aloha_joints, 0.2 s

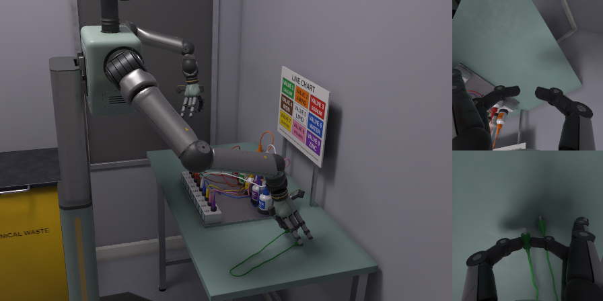R joints 33 46 -42 70 -55 -37 157, 596 -410 41, 29 -7 -95, 24 -96 14, 7, tips 0 -15 129, 23 84 143, 0 10 130, -23 87 141. L joints 88 76 -101 99 -66 2 -22, 493 440 219, 13 -15 -98, 72 70 -1, 22, tips 0 21 129, 23 -102 129, 0 -19 131, -23 -100 131. Torso joints 927. Base. Camera -143 -1787 993, 31 87 -39, 95 -32 3
[1.528, 1.319, -1.766, 1.730, -1.158, 0.035, -0.392, 0.18, 0.000, 0.021, 0.129, 0.023, -0.102, 0.129, 0.000, -0.019, 0.131, -0.023, -0.100, 0.131, 0.574, 0.795, -0.740, 1.230, -0.962, -0.646, 2.743, 0.06, 0.000, -0.015, 0.129, 0.023, 0.084, 0.143, 0.000, 0.010, 0.130, -0.023, 0.087, 0.141, 0.927, 0.000, 0.000, 0.000]

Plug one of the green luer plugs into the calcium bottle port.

[1.528, 1.318, -1.766, 1.728, -1.158, 0.036, -0.393, 0.18, 0.000, 0.021, 0.129, 0.023, -0.102, 0.130, 0.000, -0.019, 0.131, -0.023, -0.103, 0.129, 0.674, 0.806, -0.750, 1.177, -1.154, -0.568, 2.605, 0.00, 0.000, -0.006, 0.124, 0.023, 0.089, 0.140, 0.000, -0.002, 0.124, -0.023, 0.088, 0.140, 0.927, 0.000, 0.000, 0.000]
